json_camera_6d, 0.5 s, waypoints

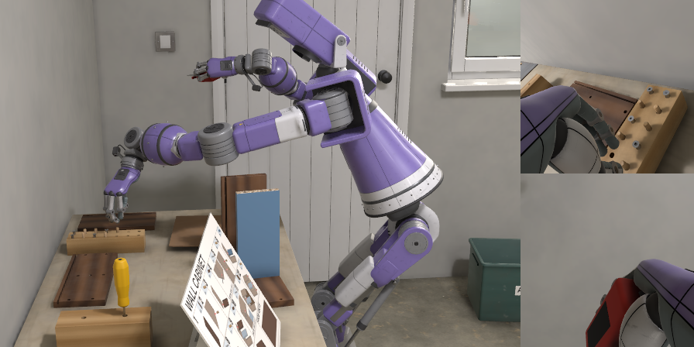R -187 -331 2443, -54 10 84, -84 0 -54, 33, tips 0 21 122, 25 65 125, 7 74 126, -14 66 121. L -401 121 1996, -1 96 27, 41 -24 88, 15, tips 15 -32 124, 24 -61 126, 6 -62 125, -10 -40 66. Base. Camera 791, -1 -96 -29
{"right": {"position": [-0.187, -0.331, 2.443], "rotation": [0.059, 0.995, -0.082, -0.840, 0.005, -0.543], "gripper": 0.033, "thumb": [0.000, 0.021, 0.122], "index": [0.025, 0.065, 0.125], "middle": [0.007, 0.074, 0.126], "ring": [-0.014, 0.066, 0.121]}, "left": {"position": [-0.401, 0.121, 1.996], "rotation": [-0.913, -0.114, 0.392, 0.408, -0.242, 0.880], "gripper": 0.015, "thumb": [0.015, -0.032, 0.124], "index": [0.024, -0.061, 0.126], "middle": [0.006, -0.062, 0.125], "ring": [-0.010, -0.040, 0.066]}, "base": [0.000, 0.000, 0.000]}

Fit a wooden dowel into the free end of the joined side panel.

{"right": {"position": [-0.187, -0.332, 2.442], "rotation": [0.058, 0.995, -0.082, -0.840, 0.005, -0.543], "gripper": 0.018, "thumb": [0.014, 0.071, 0.099], "index": [0.020, 0.038, 0.112], "middle": [0.006, 0.054, 0.119], "ring": [-0.011, 0.058, 0.119]}, "left": {"position": [-0.401, 0.149, 2.005], "rotation": [-0.909, -0.116, 0.399, 0.416, -0.229, 0.880], "gripper": 0.015, "thumb": [0.015, -0.032, 0.125], "index": [0.024, -0.062, 0.126], "middle": [0.006, -0.062, 0.126], "ring": [-0.010, -0.040, 0.066]}, "base": [0.000, 0.000, 0.000]}
